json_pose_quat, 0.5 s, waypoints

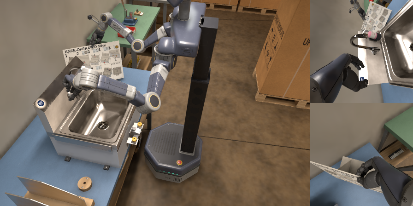R 694 -126 1046, 14 69 -71, 59 -64 -50, 0, tips 15 39 124, 26 49 123, 7 52 125, -10 43 56, -22 42 51. L 459 561 1214, 54 20 -82, -47 88 -10, 37, tips 15 -21 124, 24 -73 125, 6 -73 125, -10 -41 66, -22 -39 60. Base. Camera -91 1251 1927, 16 -71 -69, -97 -23 2
{"right": {"position": [0.694, -0.126, 1.046], "rotation": [0.335, -0.886, -0.264, -0.181], "gripper": 0.000, "thumb": [0.015, 0.039, 0.124], "index": [0.026, 0.049, 0.123], "middle": [0.007, 0.052, 0.125], "ring": [-0.010, 0.043, 0.056], "little": [-0.022, 0.042, 0.051]}, "left": {"position": [0.459, 0.561, 1.214], "rotation": [0.300, -0.247, 0.921, 0.027], "gripper": 0.037, "thumb": [0.015, -0.021, 0.124], "index": [0.024, -0.073, 0.125], "middle": [0.006, -0.073, 0.125], "ring": [-0.010, -0.041, 0.066], "little": [-0.022, -0.039, 0.060]}, "base": [0.000, 0.000, 0.000]}

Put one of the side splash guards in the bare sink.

{"right": {"position": [0.657, -0.118, 1.075], "rotation": [0.360, -0.839, -0.386, -0.131], "gripper": 0.001, "thumb": [0.020, 0.075, 0.104], "index": [0.020, 0.039, 0.118], "middle": [0.004, 0.032, 0.113], "ring": [-0.010, 0.044, 0.055], "little": [-0.021, 0.042, 0.051]}, "left": {"rotation": [0.301, -0.248, 0.920, 0.028], "thumb": [0.015, -0.020, 0.124], "index": [0.025, -0.073, 0.125], "little": [-0.021, -0.039, 0.060]}}
